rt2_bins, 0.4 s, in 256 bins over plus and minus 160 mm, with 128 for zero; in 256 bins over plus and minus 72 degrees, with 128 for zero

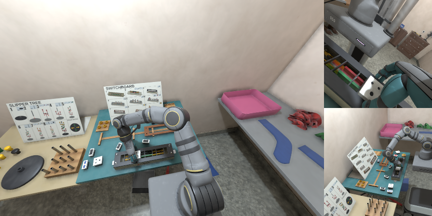R 309 246 64, 1 -19 -98, -100 -2 -1, 55, tips 13 6 104, 18 73 105, 3 73 105. Base. Head -10 44. Camera 21 145 694, 71 -13 -69, -17 -98 0

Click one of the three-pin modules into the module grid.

0 128 127 128 144 129 128 82 128 128 128 128 128 128 128 128 128 128 128 128 128 128
